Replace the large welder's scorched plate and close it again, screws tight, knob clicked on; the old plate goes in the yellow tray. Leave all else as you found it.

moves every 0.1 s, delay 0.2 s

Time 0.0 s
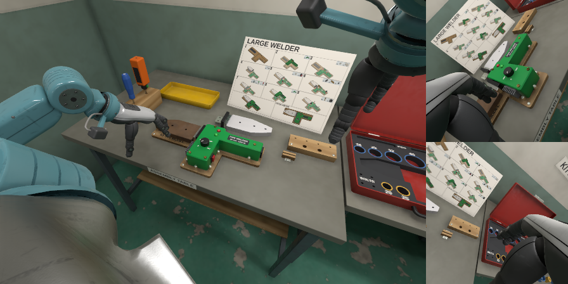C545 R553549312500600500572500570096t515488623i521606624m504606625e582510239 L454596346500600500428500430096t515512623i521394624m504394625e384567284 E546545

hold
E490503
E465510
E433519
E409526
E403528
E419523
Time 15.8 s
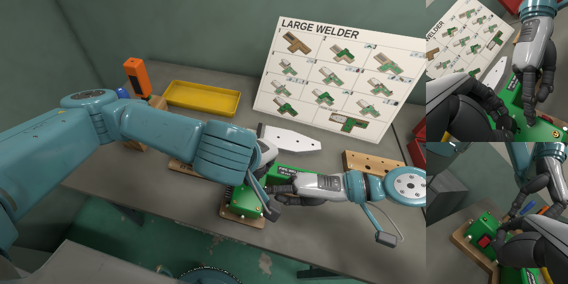C554 R542618294465593510411463526000t533578594i529612621m505540564e626562234 L523601301500600500433500426020t515476624i525442625m508441625e443570317 E516553

hold
hold
R501492500 L497499517
R501476498500501498500 L490497534
R502461493504504506500i499491502e509483480 L474494540
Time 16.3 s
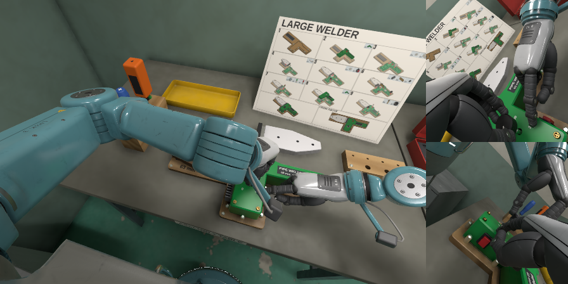C554 R542618294465593510411463526000t533578594i529610621m505540564e626561234 L522600302500600500433500426020t516476624i524441626m506441625e441569317 E516553

R502456485507508515500i501506498 L461494533
R502466481507509517500i501509497 L465502514t502466488i496518492
R502479481506508515500i501509497 L475512496t503462485i496520491m499518490
R502486482506507514500 L480516488t503463485
R502488481506507513500i500502499 L480516486t502468489i498517493m499515493e479505491
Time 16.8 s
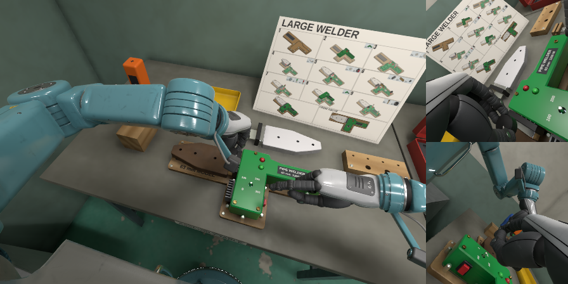C554 R542599288450584522422445531000t533578594i529607622m505540564e630556216 L508600316500600500433500426021t516476624i523441626m506441625e420567315 E516553

R501489484505506511500 L484515487
R500492489504504508500 L490514489m499515492
R500494492503502505500 L494513490
R500495492502502504500 L495512491
R500494492502502504500 L495511491
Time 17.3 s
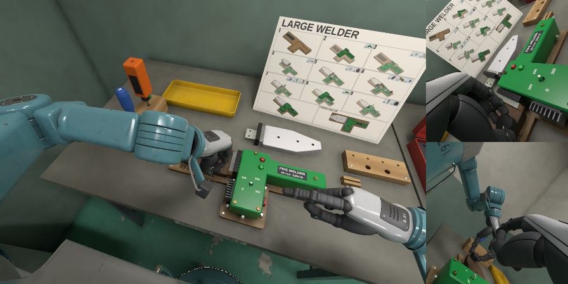C554 R542593280438570535438429533000t533578594i529610621m505540564e629557202 L500608309500600500433500426020t516476624i525441626m506441625e412571310 E516553

R501494491501502504500 L496512491
R501494492501502505500 L496512491
R500494492502502505500 L495512491
R501496494502502503500 L494515489
L494522485
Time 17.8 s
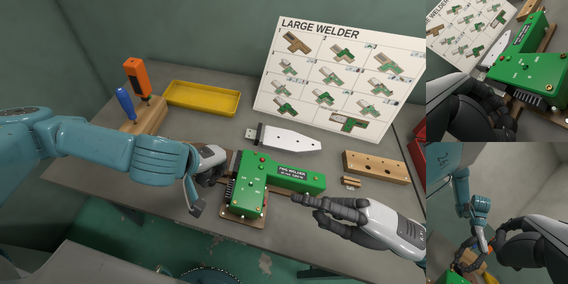C554 R543589276434564539445423533000t533578594i529610621m505540564e625561192 L497614304500600500433500426020t516477624i525441626m507441625e410575307 E516553

R500500499 L495525486
L497521493e497507493
R500500500 L499513498
L500505500
Lt502466487i495517493
